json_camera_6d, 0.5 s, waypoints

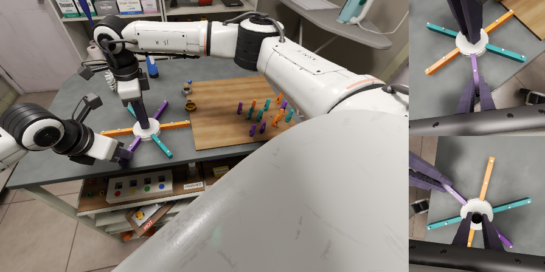R -193 -47 581, 0 64 77, -28 -74 62, 25. L -232 53 533, 14 26 95, 94 25 -21, 11. Base. Head -42 50. Camera 464, 0 -64 -77
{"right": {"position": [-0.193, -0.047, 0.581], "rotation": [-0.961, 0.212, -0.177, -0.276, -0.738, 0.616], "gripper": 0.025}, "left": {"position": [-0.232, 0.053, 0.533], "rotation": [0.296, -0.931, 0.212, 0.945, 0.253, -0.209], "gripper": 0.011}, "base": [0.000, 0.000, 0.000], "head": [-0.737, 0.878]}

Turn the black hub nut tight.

{"right": {"position": [-0.194, -0.048, 0.582], "rotation": [-0.959, 0.216, -0.181, -0.282, -0.736, 0.615], "gripper": 0.040}, "left": {"position": [-0.232, 0.054, 0.534], "rotation": [0.296, -0.931, 0.212, 0.945, 0.253, -0.209], "gripper": 0.000}, "base": [0.000, 0.000, 0.000], "head": [-0.735, 0.878]}
